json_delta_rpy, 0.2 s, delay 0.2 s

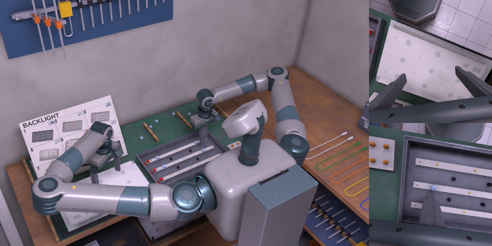R 537 -151 66, 0 0 -100, -1 100 0, 0. L 483 362 128, 0 0 -100, -50 87 0, 128. Base. Camera -652 701 1393, 65 -41 -64, -51 -86 2

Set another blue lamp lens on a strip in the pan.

{"right": {"position": {"x": 43.7, "y": -14.0, "z": -0.9}, "rotation": {"roll": -0.2, "pitch": 0.1, "yaw": 0.0}, "grip": 0.26}, "left": {"position": {"x": 0.4, "y": -0.2, "z": -0.2}}}
